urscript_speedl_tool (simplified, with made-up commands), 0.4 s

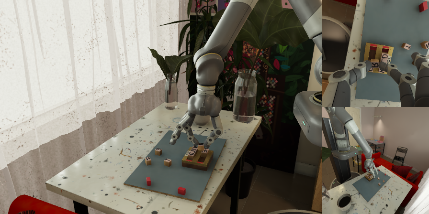R 131 518 966, -7 99 -9, -96 -5 27, 17, tips 0 -22 175, 30 96 176, 0 18 178, -30 94 176. Camera 615, -1 37 93, 100 2 0

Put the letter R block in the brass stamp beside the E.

speedl(in_tool([0.006, -0.023, 0.047, -0.02, 0.00, 0.23]), a=5)
rq_move(252)
set_thumb([0.000, 0.000, 0.000])
set_index([0.000, 0.000, 0.000])
set_middle([0.000, 0.000, 0.000])
set_ring([0.000, 0.000, 0.000])
